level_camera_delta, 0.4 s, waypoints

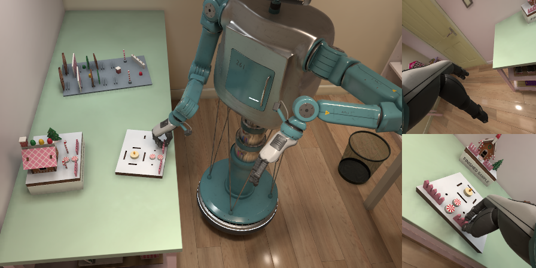R -94 1122 973, 5 100 1, -100 5 -5, 0, tips 14 38 124, 21 53 125, 1 52 125. L 242 849 653, 0 100 0, 69 0 73, 96, tips 15 12 123, 21 -106 124, 4 -106 125. Base. Camera 1162, 4 73 68, 100 -6 0

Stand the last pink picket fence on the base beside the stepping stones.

R501501500501500500503t500498499i500503500m500503499 L500500500 B500500500
